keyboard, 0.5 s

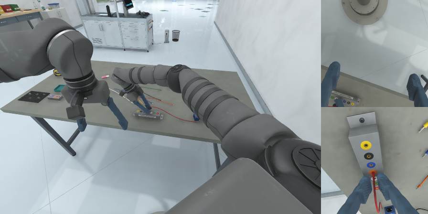R -75 556 553, 50 86 -8, 17 0 98, 12. L -188 343 266, 0 100 0, -100 0 -5, 124. Camera 611, 0 69 72, 100 0 0

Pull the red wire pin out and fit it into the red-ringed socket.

R> d1 f2 x12
